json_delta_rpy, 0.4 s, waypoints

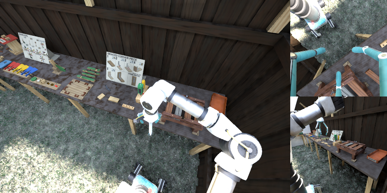R 395 140 302, -1 0 -100, 86 51 0, 83, tips 0 -47 200, 42 24 200, -42 24 200. Base. Camera 159 33 988, 49 28 -82, 50 -87 0

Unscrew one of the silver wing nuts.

{"arm": {"position": {"x": 111.4, "y": -31.1, "z": -14.5}, "rotation": {"roll": -0.3, "pitch": -0.4, "yaw": -26.4}, "grip": 0.27, "thumb": {"thumb_x": 0.0, "thumb_y": 20.0, "thumb_z": 0.0}, "index": {"index_x": -17.5, "index_y": -9.7, "index_z": 0.0}, "middle": {"middle_x": 17.3, "middle_y": -9.7, "middle_z": 0.0}}}
